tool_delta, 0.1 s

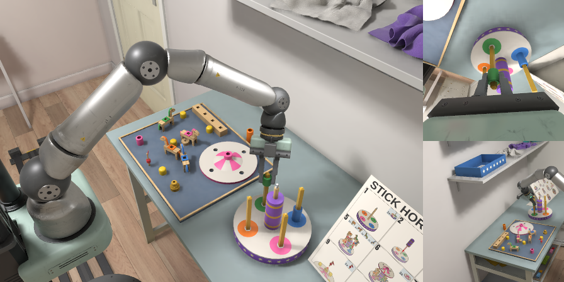R 133 779 706, -9 88 -46, 98 0 -19, 24. Camera 1708, -2 67 75, 100 3 0

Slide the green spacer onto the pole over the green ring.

R514499526500500500476
